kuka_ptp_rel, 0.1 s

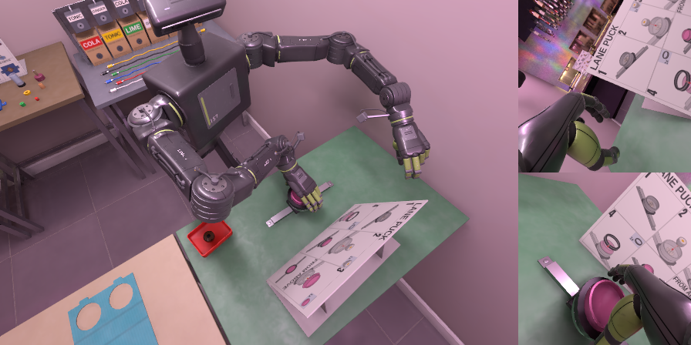R joints 94 15 -113 113 47 -80 111, 438 0 65, 0 -1 -100, 100 -3 0, 96, tips 15 -21 119, 21 115 119, 4 114 121, -12 115 117, -27 110 98. L joints 85 45 -83 79 85 -37 -19, 668 197 197, 40 -1 -92, -62 73 -28, 50, tips 15 -14 124, 24 -78 125, 6 -79 126, -10 -40 66, -21 -39 59. Torso joints 460. Base. Camera 627 -401 870, -38 39 -83, 78 63 -6

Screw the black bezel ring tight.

R: PTP_REL {A1 1.55, A2 3.33, A3 -2.59, A4 0.11, A5 -1.00, A6 11.65, A7 -10.90}
L: PTP_REL {A1 -0.24, A2 0.01, A3 -0.05, A4 -0.03, A5 -0.06, A6 0.26, A7 -0.07}
SET_torso({t1 2.3})
